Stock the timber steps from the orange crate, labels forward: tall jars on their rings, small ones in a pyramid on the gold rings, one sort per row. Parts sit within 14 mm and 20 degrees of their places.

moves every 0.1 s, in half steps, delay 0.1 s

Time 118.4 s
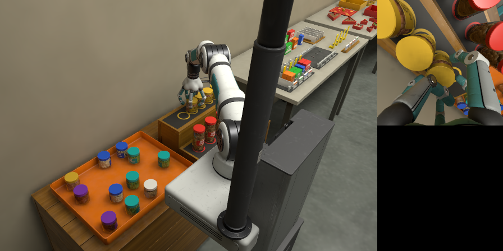C537 R509730606500600500431500427063t500528600i542486646m527536647r473537647l457486647e527625514

R461458464500528500500
R435472442500542500500
R415486426500552500500
R405496418500558500500
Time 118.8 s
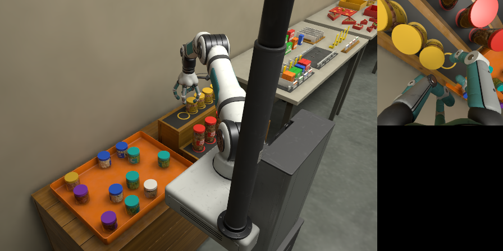C537 R501722599500600500417500444063t500528600i542486646m527536647r473537647l457486647e523613510

R404504416500562500500
R405510418500566500500
R404512419498568501500
R404514419498568501500
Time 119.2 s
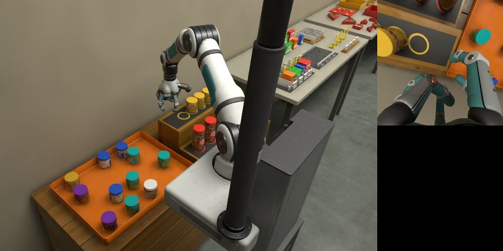C537 R480723581500600501401501487063t500528600i542486646m527536647r473537647l457486647e512604501

R406516420500570500500
R406518420501572502500
R406520420499574503500
R406522420498574501500
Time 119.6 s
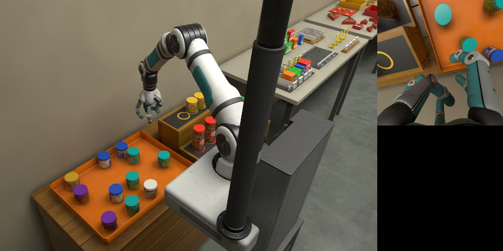C537 R458727563501600501408500540063t500528600i542486646m527536647r473537647l457486647e501601494

R406522420498574501500
R406522420501574502500
R407524421501574502500
R407526421498574501500
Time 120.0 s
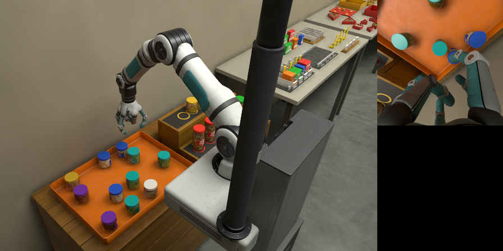C537 R437732545501600501444500583063t500528600i542486646m527536647r473537647l457486647e490604487

R409526420498574501500
R410526422501572502500
R408528423501570502500
R408530423499568503500
